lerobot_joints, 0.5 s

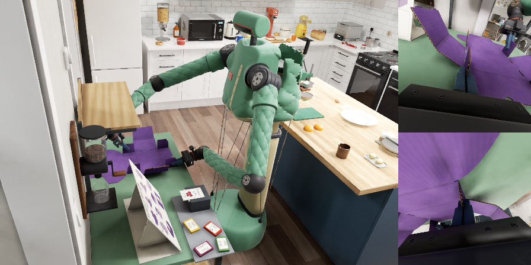R joints 64 20 -86 59 95 -103 39, 804 -110 41, -62 -1 -79, 1 -100 0, 2. L joints 25 42 -86 119 -50 -80 99, 554 106 29, 97 2 -23, 2 -100 0, 2. Torso joints 839. Base. Camera 970 1633 1194, -30 -81 -51, -95 32 6
{"right_j1.pos": 64.4, "right_j2.pos": 20.1, "right_j3.pos": -86.1, "right_j4.pos": 58.9, "right_j5.pos": 95.4, "right_j6.pos": -102.8, "right_j7.pos": 39.0, "right_grip.pos": 2, "left_j1.pos": 25.1, "left_j2.pos": 42.2, "left_j3.pos": -86.1, "left_j4.pos": 118.9, "left_j5.pos": -50.3, "left_j6.pos": -80.1, "left_j7.pos": 98.6, "left_grip.pos": 2, "t1.pos": 839.0, "forward.pos": 0.0, "left.pos": 0.0, "turn_left.pos": 0.0}

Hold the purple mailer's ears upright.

{"right_j1.pos": 64.5, "right_j2.pos": 20.0, "right_j3.pos": -86.2, "right_j4.pos": 58.7, "right_j5.pos": 95.3, "right_j6.pos": -103.0, "right_j7.pos": 39.0, "right_grip.pos": 0, "left_j1.pos": 27.1, "left_j2.pos": 42.9, "left_j3.pos": -84.7, "left_j4.pos": 122.2, "left_j5.pos": -37.7, "left_j6.pos": -80.5, "left_j7.pos": 93.6, "left_grip.pos": 0, "t1.pos": 838.8, "forward.pos": 0.0, "left.pos": -0.1, "turn_left.pos": 0.0}
